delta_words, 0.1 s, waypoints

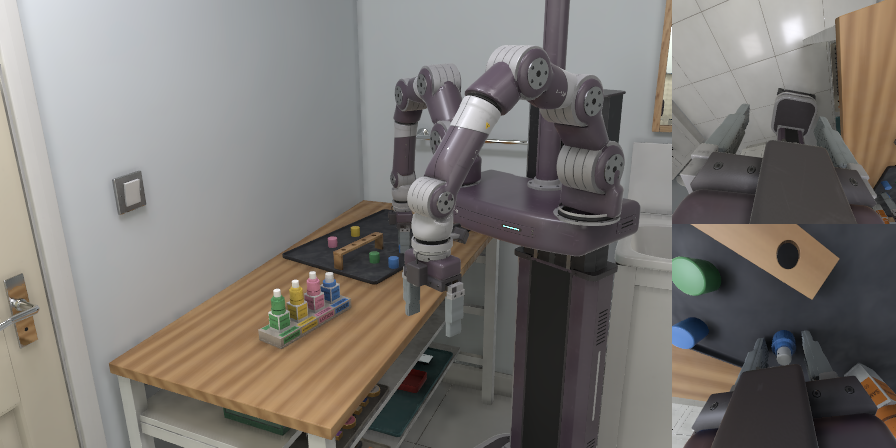R 179 719 1852, 0 100 0, 1 0 100, 50. L 146 530 1006, 0 100 0, -58 0 82, 94. Base. Camera 742, -2 32 95, 100 5 0

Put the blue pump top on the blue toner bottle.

R down 1 close 26 L left 1 B500500500
